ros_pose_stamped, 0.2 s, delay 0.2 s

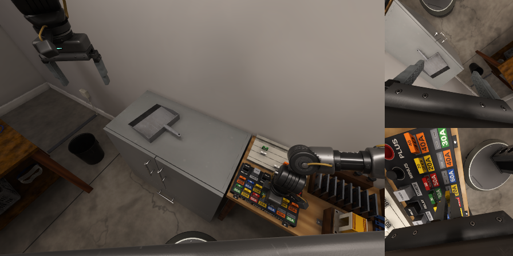R 311 -328 69, -1 0 -100, -83 55 1, 8. L 552 289 507, 0 0 -100, 0 100 0, 110. Base. Camera 126 -3 806, 61 -3 -79, -5 -100 0
right_pose: {position: {x: 0.3107, y: -0.3281, z: 0.0690}, orientation: {x: 0.474, y: -0.880, z: -0.001, w: 0.003}}
right_gripper: {position: 0.0076}
left_pose: {position: {x: 0.5525, y: 0.2888, z: 0.5071}, orientation: {x: 0.000, y: -1.000, z: 0.000, w: 0.001}}
left_gripper: {position: 0.1100}
base: {forward: 0.0000, left: 0.0000, turn_left: 0.000}

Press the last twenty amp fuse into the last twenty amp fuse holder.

right_pose: {position: {x: 0.3105, y: -0.3276, z: 0.0621}, orientation: {x: 0.474, y: -0.880, z: -0.002, w: 0.001}}
right_gripper: {position: 0.0000}
left_pose: {position: {x: 0.5521, y: 0.2880, z: 0.5075}, orientation: {x: 0.000, y: -1.000, z: 0.000, w: 0.000}}
